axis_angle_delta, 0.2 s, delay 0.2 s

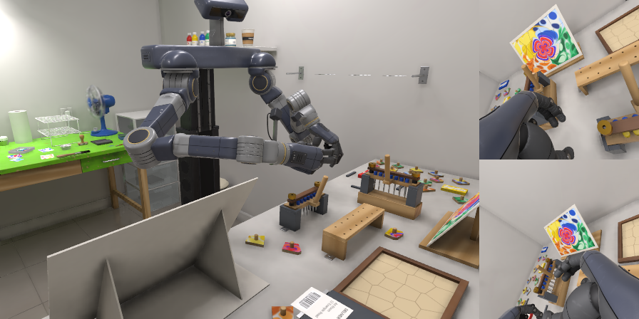R 539 -52 268, -24 96 -12, 96 22 -19, 54, tips 15 15 124, 24 82 126, 6 85 126, -10 40 66, -22 39 60. L 458 128 171, 0 0 -100, -96 -29 0, 38, tips 15 -20 124, 24 -74 125, 6 -73 125, -10 -40 66, -22 -39 59. Base. Camera 1007 -827 509, -69 66 -29, 70 72 -1

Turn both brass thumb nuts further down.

right position: -1.2 -0.5 -1.4; rotation: -0.84 -0.46 0.29 16.2; gripper: 4.2; thumb: 0.0 0.3 0.0; index: 0.0 -0.8 0.0; middle: 0.0 -0.8 0.0; ring: 0.0 0.0 0.0; little: 0.1 0.0 0.0
left position: 1.3 -5.5 -1.4; rotation: -0.62 0.33 -0.71 0.7; gripper: 3.8; thumb: 0.0 0.0 0.0; index: 0.0 0.0 -0.1; middle: 0.0 0.0 0.0; ring: 0.0 0.0 0.0; little: 0.0 0.0 0.0
base: 0.0 0.0 0.0
